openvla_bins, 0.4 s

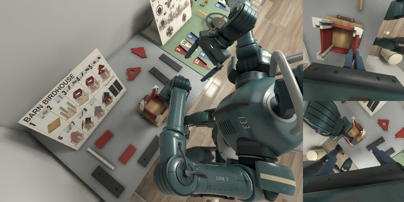R 179 -137 583, -40 48 78, -46 -84 29, 110. L 82 22 724, -10 38 92, 80 59 -15, 7. Base. Camera 819, 10 -37 -92

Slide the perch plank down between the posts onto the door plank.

128 128 128 128 128 128 254 125 139 156 128 128 128 0 128 128 128
